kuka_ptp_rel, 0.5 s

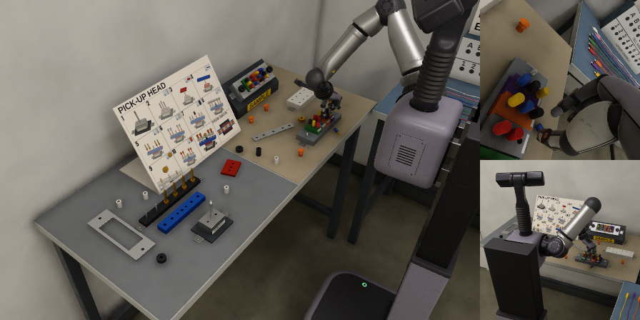R joints 139 30 16 120 106 75 -14, 380 -265 932, 0 -1 -100, -37 -93 0, 10, tips 12 23 105, 13 55 106, 6 36 61, -8 34 55. Torso joints 785. Base. Camera -48 1016 1833, 40 -64 -65, -85 -53 0

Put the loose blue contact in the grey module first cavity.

PTP_REL {A1 -4.13, A2 1.89, A3 -2.96, A4 0.59, A5 0.99, A6 -3.51, A7 9.27}
GRIP(9.2)
